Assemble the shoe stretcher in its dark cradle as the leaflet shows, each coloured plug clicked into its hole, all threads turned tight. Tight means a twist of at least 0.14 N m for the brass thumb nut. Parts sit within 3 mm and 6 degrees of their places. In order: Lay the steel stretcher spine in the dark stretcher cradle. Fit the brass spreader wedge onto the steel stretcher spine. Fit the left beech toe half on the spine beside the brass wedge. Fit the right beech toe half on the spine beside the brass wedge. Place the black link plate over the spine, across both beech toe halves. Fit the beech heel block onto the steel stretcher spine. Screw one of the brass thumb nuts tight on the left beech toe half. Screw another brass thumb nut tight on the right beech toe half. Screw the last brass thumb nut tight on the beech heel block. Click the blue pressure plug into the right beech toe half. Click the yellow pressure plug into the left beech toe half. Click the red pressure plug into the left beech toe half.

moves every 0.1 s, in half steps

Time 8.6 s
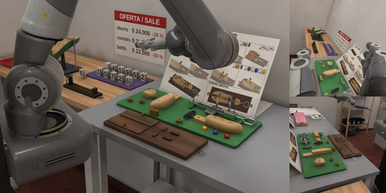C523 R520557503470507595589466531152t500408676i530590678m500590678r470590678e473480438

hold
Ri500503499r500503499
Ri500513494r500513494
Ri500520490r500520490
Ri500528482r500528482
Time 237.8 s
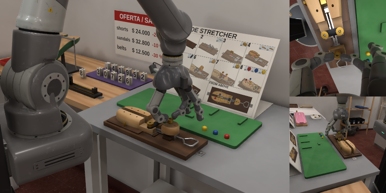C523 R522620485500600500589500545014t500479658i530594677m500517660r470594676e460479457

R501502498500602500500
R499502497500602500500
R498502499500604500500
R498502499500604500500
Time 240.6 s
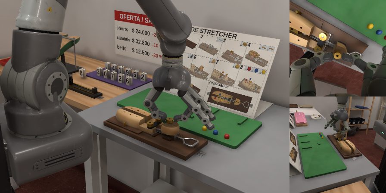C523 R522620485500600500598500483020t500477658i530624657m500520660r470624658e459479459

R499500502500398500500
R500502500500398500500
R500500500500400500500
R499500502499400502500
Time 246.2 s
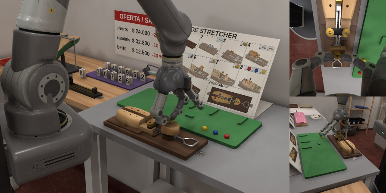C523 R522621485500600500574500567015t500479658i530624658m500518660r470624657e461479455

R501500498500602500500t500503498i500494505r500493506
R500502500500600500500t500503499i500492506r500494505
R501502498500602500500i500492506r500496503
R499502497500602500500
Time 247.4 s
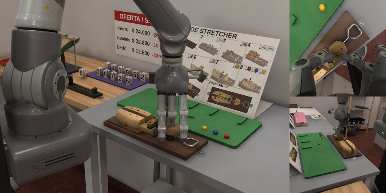C523 R521620485500600501490501400014t500479658i530609669m500517659r470612667e454481466

R498502499499606502500
R498502499499606502500
R498502499498590499500t500502499m500498499r500502499
R498502499498544499500t500501500m500499500r500501500
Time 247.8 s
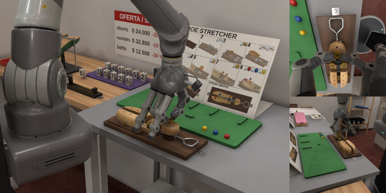C523 R521620485500600500424500436014t500479658i530609669m500517659r470612667e450483474

R499502497500492500500t500499500m500501500
R499502497500442500500t500498500m500503500
R499502497500408500500
R501502498500394500500t500498500m500502500
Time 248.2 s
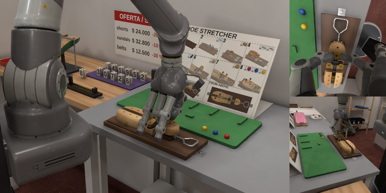C523 R521621484500600500450500414018t500478658i530609669m500519659r470612668e452482470

R500500500500392500500
R500500500500394500500
R503500499500394500500i500501499
R503500499500392500500i500507495m500501500r500507495
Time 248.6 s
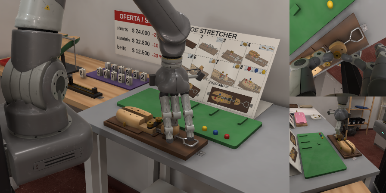C523 R521621484500600500529500404020t500477658i530609669m500519659r470612668e456480464

R502500501500392500500t500501500
R500500500500394500500i500506496
R502498501500396500500i500506496r500506495
R502498501500398500500i500507495r500506495
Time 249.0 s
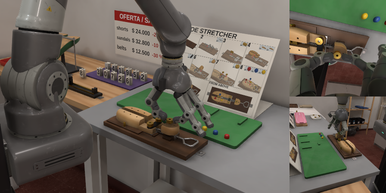C523 R522621485500600500590500456020t500477658i530617663m500520660r470616664e459480459

R501500503500398500500i500505496
R499500502500398500500r500505496
R499500502499400502500i500502498r500505496
R500500500499400502500r500504496
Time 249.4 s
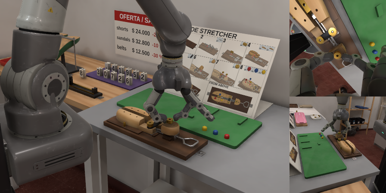C523 R522621485500600500594500533020t500477658i530622659m500520660r470621660e460479457

R500500500500398500500i500502498r500503497
R499500502500398500500i500502498r500503497
R499500502500404500500r500505496
R500500500500438500500
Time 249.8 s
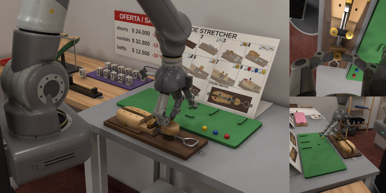C523 R521621485500600500545500590020t500477658i530624657m500520660r470621660e462479454

hold
R500500500500498500500r500501499
hold
Rt500503500m500497500
R500500500500502500500t500501500m500496500
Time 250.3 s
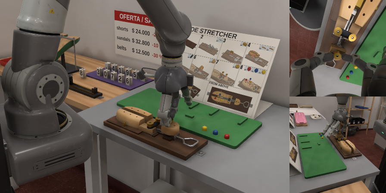C523 R521621485500600500536500593019t500478658i530625657m500520659r470625657e462479454

R500500500500508500500t500500501
R502500501500542500500t500501500m500500501
R502500501500582500500t500502499i500498502m500498499r500497502
R500500500502600501500t500503498i500494505m500497498r500494505
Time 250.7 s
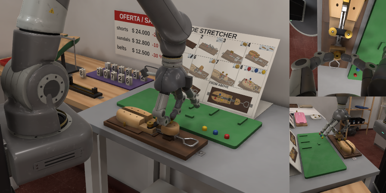C523 R522621485500600500564500577017t500478658i530624657m500518660r470624657e462479455

R501500498502602501500t500504499i500493506m500495498r500493506e492500516
R501500498500602500500t500503499i500492506r500492506
R500500500498600499500t500503499i500492506r500492506
R499502497500600500500i500492506r500493505
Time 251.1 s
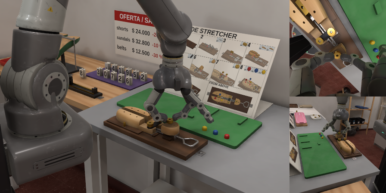C523 R522621485500600500600500509015t500479658i530616664m500517659r470615664e460479458

R499502497500602500500t500504499i500493505r500493505
R498502499500604500500
R498502499500604500500
R498502499500606500500
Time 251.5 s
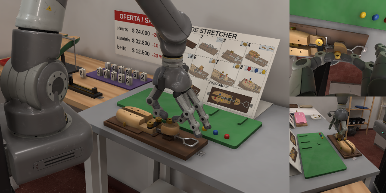C523 R522620485500600500576500435014t500480658i530609669m500517660r470609669e458480461

R499502497500606500500
R498502499500606500500
R498504499499606502500
R497502498499608502500e484508533
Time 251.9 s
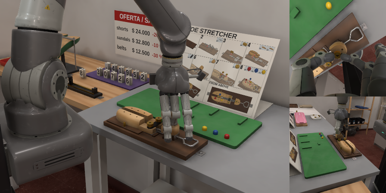C523 R521621485500600500505500400014t500480658i530609669m500517660r470609669e456480465

R497502498500608500500
R497504498498606499500
R497504501500606500500i500499501
R497502501500576500500t500501499i500499500m500498499
